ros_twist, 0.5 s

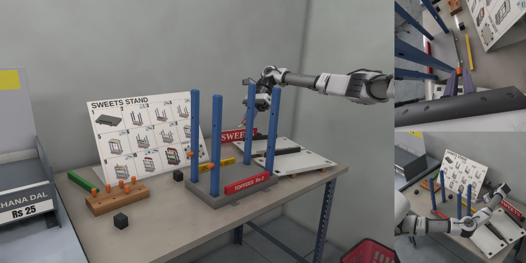R 823 -116 170, -10 66 -75, 98 -4 -17, 12. Base. Camera 109 634 457, 77 -56 -31, -58 -81 1

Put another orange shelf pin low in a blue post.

twist: {linear: {x: -0.078, y: -0.029, z: -0.056}, angular: {x: 0.54, y: -0.27, z: 0.00}}
gripper: {position: 0.000}
cmd_vel: {linear: {x: 0.000, y: 0.000}, angular: {z: 0.000}}
